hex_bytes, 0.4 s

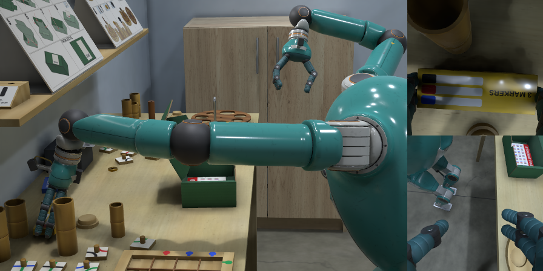R 259 425 1899, -16 82 -54, -98 -18 2, 69, tips 0 -44 145, 12 42 147, -12 43 147. L -371 607 1379, -31 95 -1, 3 2 100, 126, tips 0 81 142, 12 -77 145, -12 -77 144. Base. Camera 635, -1 29 96, 100 3 0

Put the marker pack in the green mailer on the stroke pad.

80080080080080080074180080080080080080080080080088A93B61981799A7FF000800800800800800800800800800800800800
